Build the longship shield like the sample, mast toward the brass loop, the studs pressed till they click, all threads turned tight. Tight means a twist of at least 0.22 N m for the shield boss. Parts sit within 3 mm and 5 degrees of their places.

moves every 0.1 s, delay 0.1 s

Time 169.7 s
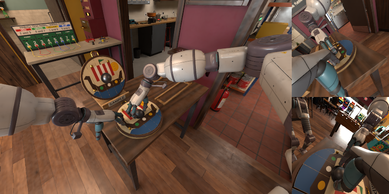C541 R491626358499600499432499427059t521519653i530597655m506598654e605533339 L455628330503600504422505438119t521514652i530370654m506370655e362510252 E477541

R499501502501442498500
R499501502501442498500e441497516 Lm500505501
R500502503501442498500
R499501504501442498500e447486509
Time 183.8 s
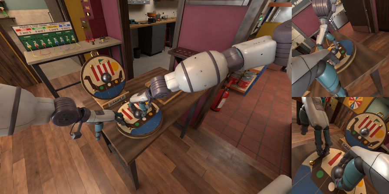C541 R490627358499600499419500559047t521525653i530591655m505594654e615522334 L455627330503600504422505438119t521514652i530370654m506370655e362510252 E477541

R499502502501544499500e479518513
R499502503501550499500e463512519
R499502503501553499500
R499501503500546499500e455509519
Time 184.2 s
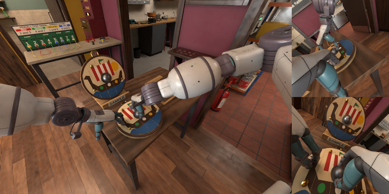C541 R490627359499600500471500596047t521525653i530591655m505594654e603528340 L455627330503600504422505438119t521514652i530370654m506370655e362510252 E477541

R500501503500536498500
R501501502500531498500e465504512
R501501502500530498500
R501501502500530498500e468504509
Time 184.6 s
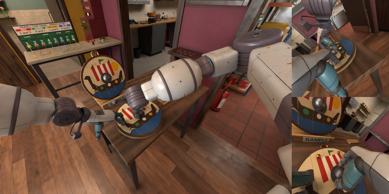C541 R491627359500600500523500597047t521525653i530590655m505594654e590531345 L455627330503600504422505438119t521514652i530370654m506370655e362510252 E477541

R501501501500531499500e468500508
R501501501499531499500
R501501501499530499500
R500501501499530499500t500516497i500490498e477510504
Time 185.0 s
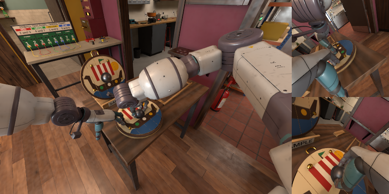C541 R491626359500600500562500578047t521525653i530590655m506594654e579533347 L456627330503600504422505438119t521514652i530370654m506369655e362510252 E477541

R501501501499527499500
R501502500499517499500
R501501500499507499500
Lm500505501
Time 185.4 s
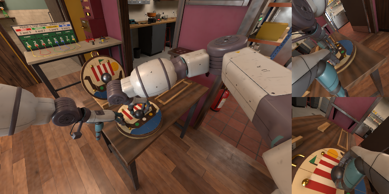C541 R491627359501600500583499556047t520525653i531591655m506594654e574536348 L455628330503600504422505438119t521514652i530370654m506370655e362510252 E477541

hold
R501501501499501500500
R501501501499506500500e497499501
R501501501500511500500e492494501
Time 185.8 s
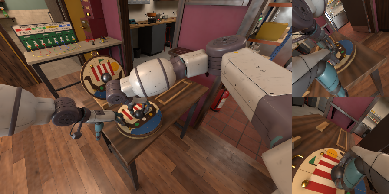C541 R491627359501600500584500554047t520525653i531590655m506594654e573536348 L455628330503600504422505438119t521514652i530370654m506369654e362510252 E477541

R500501501500515500500e488488501
R500501501499514500500e487485501 Lm501506502
R501501500499509500500
Lm500506502
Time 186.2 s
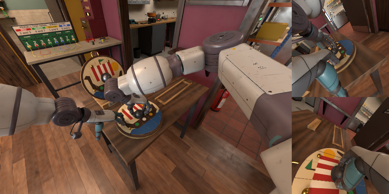C541 R491627359501600500592499538047t519525653i531590655m506594654e569531349 L456627330503600504422505438119t521514652i530370654m506370654e362510252 E477541

hold
hold
R500501501499499500500t502511499i499493499m500497500
R500501501499498500500t500503500i500498500m500499500
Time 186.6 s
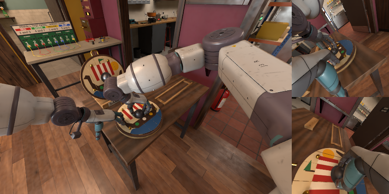C541 R491626359501600500593499537047t519525653i531590655m506594654e569531348 L455627330503600504422505438119t521514652i530370654m506369654e362509252 E477541

Rt500499500i500501500m500501500
R500501501500497500500
R500500501500489500500t500499500i500502500m500502500 Lm500507503
R499499501500479500500i500502500m500502500e509489498
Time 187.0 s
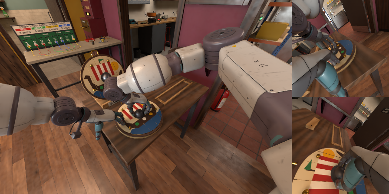C541 R491626359501600500591499541050t519523653i531591655m506595654e570530348 L455627330503600504422505438119t521514652i530370654m506370654e362509252 E477541

R499499501499465500500t500497500i500504500m500504500
R498499502499453501500t500496500i500504500e528481494
R500502500500447500500i500504500m500501500
R500500500500446501500t501498500m500499500e545483489 Lm500506501
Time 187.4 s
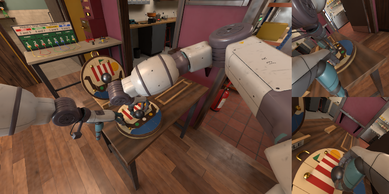C541 R491627360502600499557500582057t519520653i531595655m506599655e579524347 L455628330503600504422505438119t521514652i530370654m506370655e362510252 E477541

R500500499500446501500i499501500
R499500499500448501500t502499500e555492484
R500500499500455502500e553508483 Le507496510
R500502499500466502500
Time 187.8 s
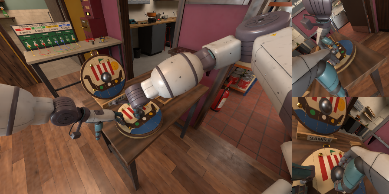C541 R490626359502600500487500599058t521519653i530597655m506598655e599521341 L455627330503600504422505438119t521514652i530370654m506370654e362510252 E477541

R501504500500481502500
hold
hold
hold
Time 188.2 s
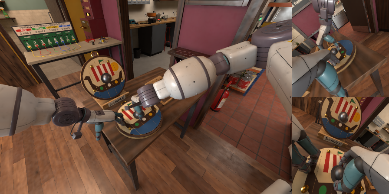C541 R490628359501600501464500593058t521519653i530597655m506598655e605524339 L455628330503600504422505438119t521514652i530370654m506370654e362511252 E477541

Rt500502500i500498500m500498500
R501501501500501500500t500505500i500495500m500495500
R500501501500502500500m500495500
R500501501499505500500t500505500i500495500m500495500
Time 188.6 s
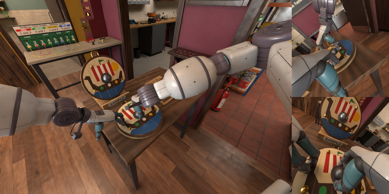C541 R490628359500600501465500593053t521521653i530594655m506595654e605525339 L455628330503600504422505438119t521514652i530370654m506370654e362511252 E477541

R500501502499513500500t500504500i500495500m500499500
R501501502500523499500t500499500i500495500
R501501501500529499500t500501500i500498500m500499500e472506511 Lm501505502
R500502501500531499500t501508499i499495499m500497499e467505512
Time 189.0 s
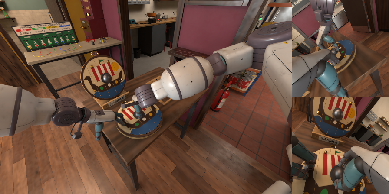C541 R491628359500600500481500598049t521523653i530590655m506593655e601526340 L455628330503600504422505438119t521514652i530370654m506370654e362511252 E477541

R500502501500532499500t501514498i499492498m500494499
R500503500500531499500t502516497i500491498e468506511
R500501501500520499500m500495499
Rt504516498i499489498m500493499
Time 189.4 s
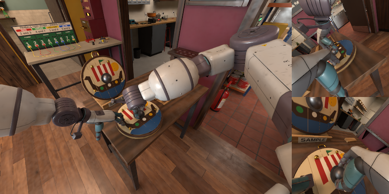C541 R491628359500600500525500597047t518524653i530590655m505593655e589528345 L455628330503600504422505438119t521514652i530370654m506369655e362511252 E477541

R500501501499502499500m500493498 Lm500506502
hold
hold
R500501501499506500500
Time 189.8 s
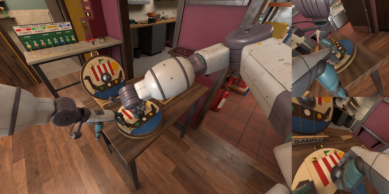C541 R491627359501600500531500595047t517524653i531590655m505593655e587528345 L455628330503600504422505438119t521514652i530370654m506370655e362510252 E477541

R500501501499512500500
R500501501500516500500
R501502501500516499500e486503504
R501502500499511499500 Lm500506501
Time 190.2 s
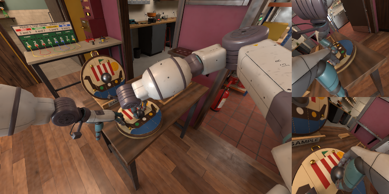C541 R491627359501600500545500589047t516524653i531590655m505593655e583530346 L455628330503600504422505438119t521514652i530370654m506369655e362510252 E477541

R500501500
hold
hold
R501501500 L499496499e502498502
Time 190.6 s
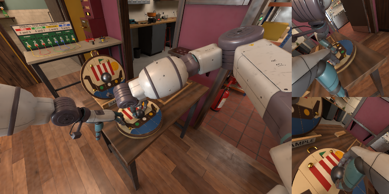C541 R491627359501600500550500586047t517524653i531590655m505593655e582529346 L456627330503600504422505438119t521514652i530370654m506370654e362510252 E477541

R501501500499499500500t504508499i498496499m501498499 L498484499e495502493
R501500500499498500500t504496500i498507500m500506500 L493471500e487506481
R501497500t504487500i499515500m501512500 L484467500m500497500e483507473
R501485500t503486500i499516500m500513500 L467472500499499501500m500495499e481507467
